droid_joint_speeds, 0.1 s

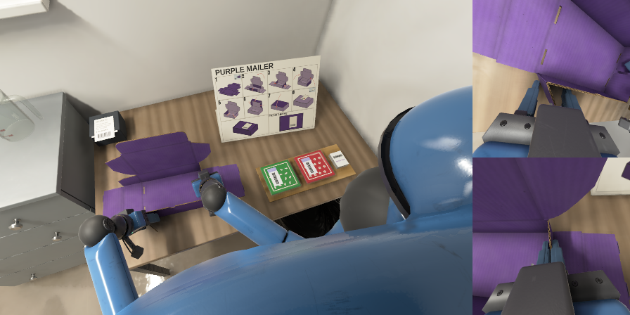R joints -31 -12 107 -26 -58 39, 477 -71 823, 70 -1 -71, -2 -100 0, 6. L joints 3 -13 116 20 -90 0, 398 157 818, 22 -33 -92, -3 -94 33, 46. Torso joints 689. Base. Camera 90 -28 1599, 46 -21 -86, -42 -91 0

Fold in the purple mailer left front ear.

[-0.01, 0.00, 0.00, -0.01, -0.01, 0.01, 1.00, 0.91, 0.29, -0.28, 0.40, -0.12, -0.75, 0.51, 0.001, 0.000, 0.000, 0.00]
